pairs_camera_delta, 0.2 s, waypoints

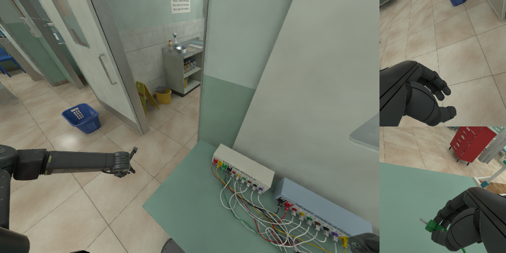R 629 570 462, 15 67 72, 16 71 -69, 8, tips 12 28 104, 19 48 106, 5 49 105, -9 35 48, -18 35 43. L -308 237 667, 29 61 74, 93 0 -36, 17, tips 13 -24 105, 20 -54 105, 5 -54 105, -8 -33 56, -18 -33 50. Base. Camera 812, 0 -70 -71

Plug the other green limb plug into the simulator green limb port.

R: position x=+3 y=+1 z=+0 rotation rx=-0.1 ry=+0.7 rz=+0.0 grip=-8 thumb thumb_x=+2 thumb_y=+17 thumb_z=-6 index index_x=-1 index_y=-8 index_z=-3 middle middle_x=+0 middle_y=-8 middle_z=-4 ring ring_x=+0 ring_y=+0 ring_z=+0 little little_x=+0 little_y=+0 little_z=+0 | L: position x=+0 y=+0 z=+0 rotation rx=+0.0 ry=+0.1 rz=+0.0 grip=-1 thumb thumb_x=+0 thumb_y=+1 thumb_z=+0 index index_x=+0 index_y=+0 index_z=+0 middle middle_x=+0 middle_y=+0 middle_z=+0 ring ring_x=+0 ring_y=+0 ring_z=+0 little little_x=+0 little_y=+0 little_z=+0
